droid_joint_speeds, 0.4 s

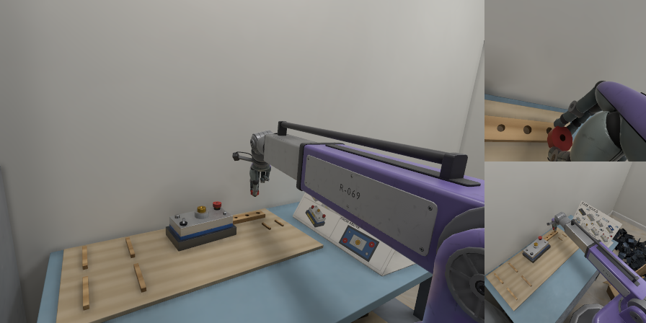R joints -1 90 192 -13 -55 22, 834 -4 144, 0 -1 -100, 96 -28 0, 22, tips 15 27 122, 25 63 123, 6 65 123, -8 29 65, -17 31 56. Torso joints 709. Base. Camera -63 308 473, 94 -27 -23, -27 -96 4

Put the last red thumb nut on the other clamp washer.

[-0.10, -0.01, -0.048, 0.83, 0.04, -1.39, 0.92, 0.000, 0.000, 0.000, 0.000, 0.000, 0.000, 0.000, 0.000, 0.000, 0.000, 0.000, 0.000, 0.000, 0.000, 0.000, 0.000, 0.000, 0.000, 0.000]
